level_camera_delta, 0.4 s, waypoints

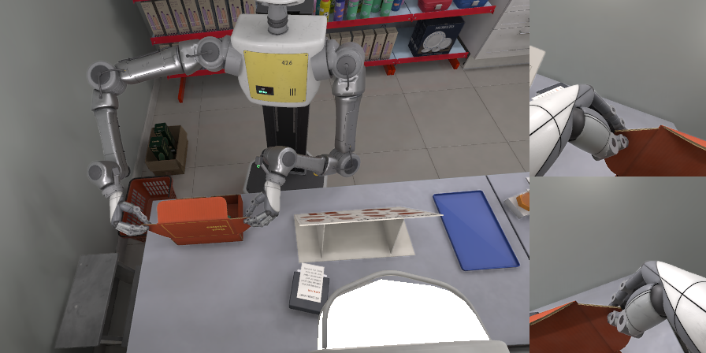R -468 887 367, 80 55 -26, -30 0 -95, 0, tips 17 43 133, 25 56 135, 6 57 135, -12 58 130. L -121 887 380, -77 55 -33, -40 0 92, 0, tips 17 -42 134, 25 -55 135, 7 -57 135, -11 -58 132. Base. Camera 1886, -6 85 52, 100 7 0

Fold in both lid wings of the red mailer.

R501500506500534500500t491523490i498490496m500490494r500498499 L499500508500466500500t503474488i497514494m499507496r500505498 B500500500
